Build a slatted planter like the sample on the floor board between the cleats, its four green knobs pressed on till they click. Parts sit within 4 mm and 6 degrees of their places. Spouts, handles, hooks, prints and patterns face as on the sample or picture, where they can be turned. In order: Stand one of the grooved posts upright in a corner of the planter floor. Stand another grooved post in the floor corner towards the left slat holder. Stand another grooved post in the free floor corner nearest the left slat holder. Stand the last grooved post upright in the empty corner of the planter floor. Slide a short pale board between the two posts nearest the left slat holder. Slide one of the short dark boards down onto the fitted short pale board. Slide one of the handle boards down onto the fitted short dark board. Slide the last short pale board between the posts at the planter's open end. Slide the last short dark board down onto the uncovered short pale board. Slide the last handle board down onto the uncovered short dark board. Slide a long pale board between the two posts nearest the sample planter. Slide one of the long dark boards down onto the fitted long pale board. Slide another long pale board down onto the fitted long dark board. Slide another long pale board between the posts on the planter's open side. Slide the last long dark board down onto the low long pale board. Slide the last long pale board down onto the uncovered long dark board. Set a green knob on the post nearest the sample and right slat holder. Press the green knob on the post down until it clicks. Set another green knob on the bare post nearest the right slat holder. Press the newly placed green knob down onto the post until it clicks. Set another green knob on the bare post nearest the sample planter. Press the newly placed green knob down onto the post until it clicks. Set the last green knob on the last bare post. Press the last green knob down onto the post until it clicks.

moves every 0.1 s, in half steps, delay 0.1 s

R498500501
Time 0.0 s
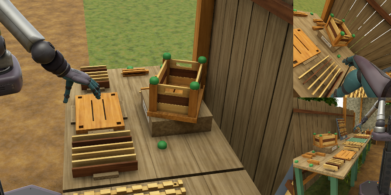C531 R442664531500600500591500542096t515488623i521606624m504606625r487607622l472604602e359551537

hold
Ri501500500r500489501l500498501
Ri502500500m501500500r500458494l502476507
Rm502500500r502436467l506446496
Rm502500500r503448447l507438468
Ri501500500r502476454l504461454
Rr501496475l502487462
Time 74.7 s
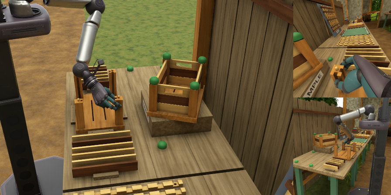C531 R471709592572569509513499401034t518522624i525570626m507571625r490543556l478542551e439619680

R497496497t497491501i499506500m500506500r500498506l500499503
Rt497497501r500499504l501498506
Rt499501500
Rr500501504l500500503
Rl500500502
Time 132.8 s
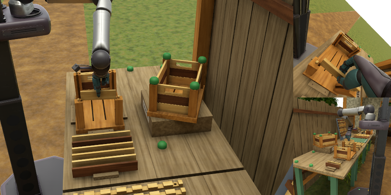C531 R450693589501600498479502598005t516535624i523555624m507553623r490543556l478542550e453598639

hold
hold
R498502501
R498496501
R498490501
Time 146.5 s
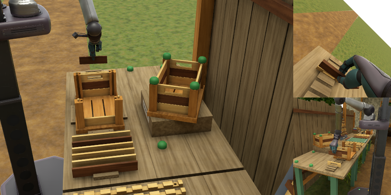C531 R428699706501600497482503598005t515536624i523556625m507556625r490542556l478542551e412569712

R520412389494502500500
R522424385494500500500
R522434380494500500500e532466461
R521448375494500500500e540484460
R521460372494500500500
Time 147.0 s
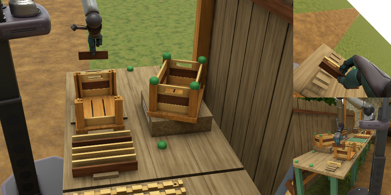C531 R432683682502600493483507598005t515536624i523556625m507556625r490542556l478542551e417559703

R524474367494500500500
R525484361494500500500
R527492357494502500500e574534438
R525498356494502500500
R525502356494500500500
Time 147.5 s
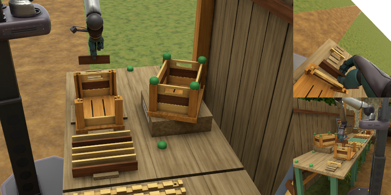C531 R437680655502599490483510598005t515536624i523556625m507556625r490542556l478542551e431563691

R524504357494500500500
R524506357494500500500
R524508357494500500500t501519493i499493498r500501500e561546409
R527512357494500500500e556550409
R525514359494500500500
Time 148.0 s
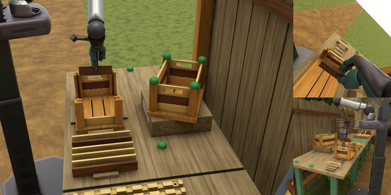C531 R443681625502599486483514598005t515537624i523557625m507556625r490543556l478542551e445572673

R525518359493502498500
R525518361493502498500i499492497m499489494
R521518372
R519516388494500500500
R513512414
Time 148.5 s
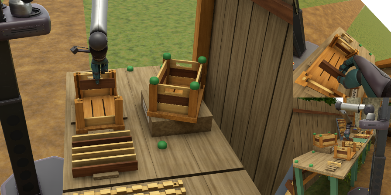C531 R448685598503598483484517597005t515536624i524557625m507556625r490543556l478542551e452581652

R510508441
R502504469
R499500487
R499498498499500498500
hold
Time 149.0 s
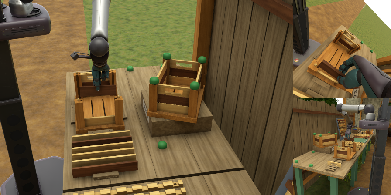C531 R449686590503598482484519597005t515536624i524557625m507556625r490543556l478542551e453583646

hold
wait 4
R497500503
hold
hold
R499502498500498500500
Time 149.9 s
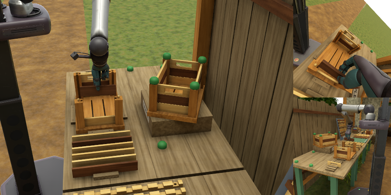C531 R449686591503598481484519597005t515536624i524557625m507556625r490543556l478542551e453583647

R499506496
R498512494500494503500
R498518494500494503500
R497520500e502524499
R497520503
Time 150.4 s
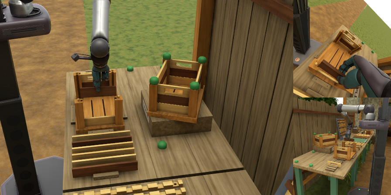C531 R449689590502598481481519596005t515536624i524557625m507556625r490543556l478542551e453585646

R497520505
R497518505503498500500
R497520500513498502500
R499518493525500505500
R498514486531500505500
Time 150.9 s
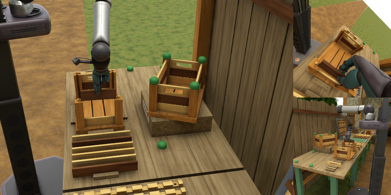C531 R449693591502599484480516597005t515536624i524557625m507556625r490543556l478542551e453589643

R499510487530500503500
R498504491t502519493m498488494
hold
R499498498503500500500
hold
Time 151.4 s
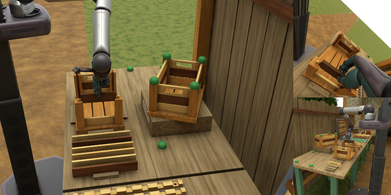C531 R449695589500600499480500598005t515536624i524557625m506556625r490543556l478542551e453592633

hold
hold
R497508500
R496518501
R496538501
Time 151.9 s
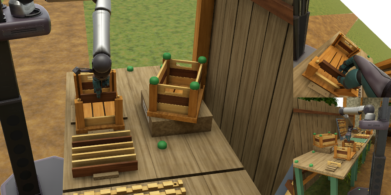C531 R450696589499600500480500598005t515536624i524557625m505556625r490543556l478542551e453593633

R496554501
R497570500
R497576500500500497500
R497574500
R496566501
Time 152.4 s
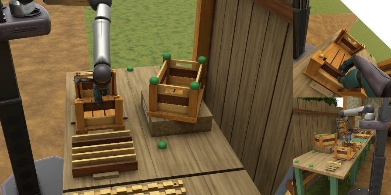C531 R449709589500600500480500598005t515536624i524556625m505556625r490543556l478542551e452602629

R497548500
R497532500500498500500t501514495i499494498m500491496
Rt500505499i500498500m500497499
Rt500499500i500501500m500501500
Rt500497500i500503500m500503500
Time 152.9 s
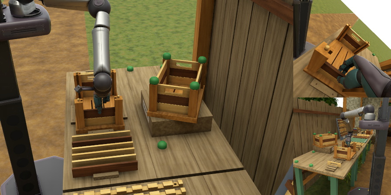C531 R449716589500600500479500598007t515535625i524557626m506556625r490543556l478542551e451607627

Rt500497500i500504500m500504500
Ri500503500
Rm500503500r500499501l500499501
Rr500500503
Ri500501500r500499505l500499504
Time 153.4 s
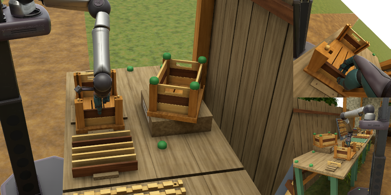C531 R449716589500600500479500598014t515532624i524561625m506561625r490542557l478541551e451607627

Rr500499503l501497505
Rr500498506l501499506
hold
Rm501500500r500499504l500501503
Rr500500502l500500502
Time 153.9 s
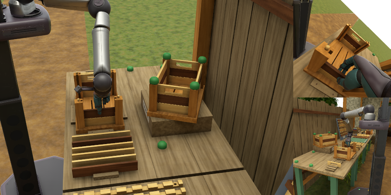C531 R449716589500600500479500598014t515532624i524562625m506561625r490540565l478540558e451607627

hold
R498494501t500497500i499503500m500504500r500500501
R498484501
R495470507t500497500m500503500
R493454517i500501500
R491446532
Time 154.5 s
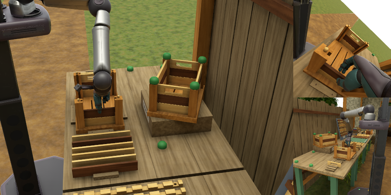C531 R449713590500600500479500598021t515529624i523565625m507565625r490540566l478539559e452604629

R489446552
R486452566
R484456575
R483458578e502456575
R483458578500502500500
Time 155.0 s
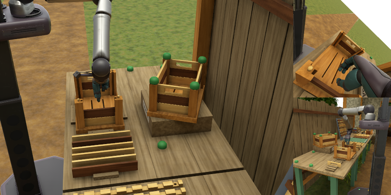C531 R447703602500600500479500598021t515529624i524565625m507565625r490540566l478539559e453594641

R483458578
R482458577
R482460580
R480464584
R480468592
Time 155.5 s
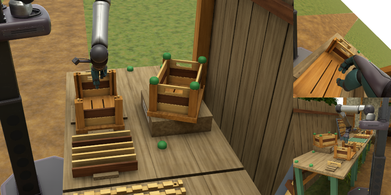C531 R444695619500600500480500598021t515529624i524565625m507565625r490540566l478539559e452584656

R478472599e475458583
R477476608e469460586
R475482615e463460591
R473488624e456458589
R473492633e449458590
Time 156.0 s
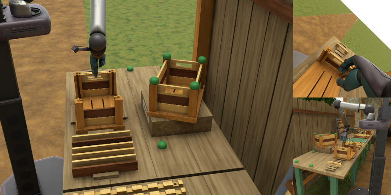C531 R440690641500600500480500598021t515529624i524565625m507565625r490540566l478539559e445575674

R471498640e443460590
R471504640e440464587
R471512637500502500500e441474578
R471522634e443484571
R473534630e448496565
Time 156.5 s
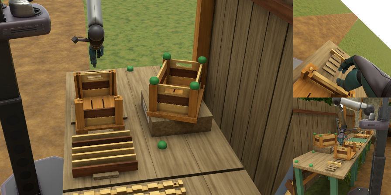C531 R434692669500600500480500598021t515529624i524565625m507565625r490540566l478539559e434568691

R473546627e454512556
R475558623503502500500e460526554
R475570617e466544549
R477580613e469556546
R477586610
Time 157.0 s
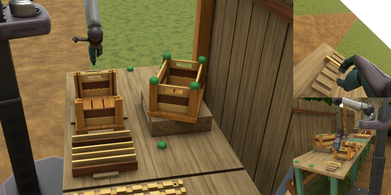C531 R429704695499600500481500598021t515529624i524565625m507565625r490540566l478539559e425574703

R477584605
R478578596
R483564578
R488546556
R492528533
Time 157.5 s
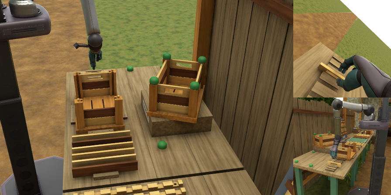C531 R426719714500600500481500598021t515529624i524565625m507565625r490540566l478539559e420584709

hold
hold
hold
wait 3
R500498494
hold
